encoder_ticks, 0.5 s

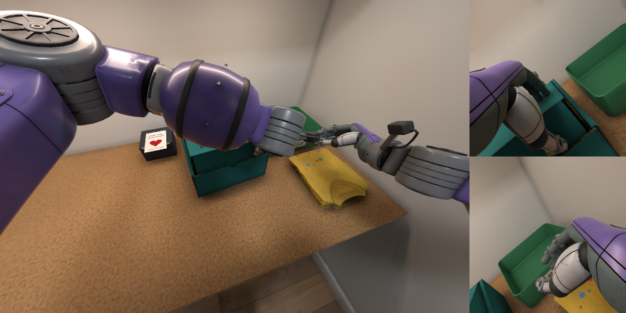R joints 89 85 -74 130 14 -36 145, 535 -241 183, 53 69 -50, 79 -61 0, 21, tips 15 29 124, 21 65 125, 4 65 125, -13 66 122. L joints 132 7 -108 105 44 -91 114, 555 -56 158, 32 6 -95, -93 -17 -32, 71, tips 16 -4 124, 20 -89 125, 4 -89 125, -13 -82 122. Torso joints 365. Base. Head 0 46. Camera 186 0 465, 70 0 -72, 0 -100 0
3065,3015,1204,3532,2210,1641,3694,21,15,29,124,21,65,125,4,65,125,-13,66,122,3554,2129,815,3240,2550,1010,3347,71,16,-4,124,20,-89,125,4,-89,125,-13,-82,122,365,0,0,2048,2048,2570

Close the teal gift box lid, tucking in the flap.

3067,3016,1205,3533,2214,1641,3692,21,15,29,124,21,65,125,4,65,125,-13,66,122,3552,2130,866,3179,2685,1035,3288,89,15,4,124,21,-101,125,4,-100,125,-13,-98,121,364,0,0,2048,2048,2572
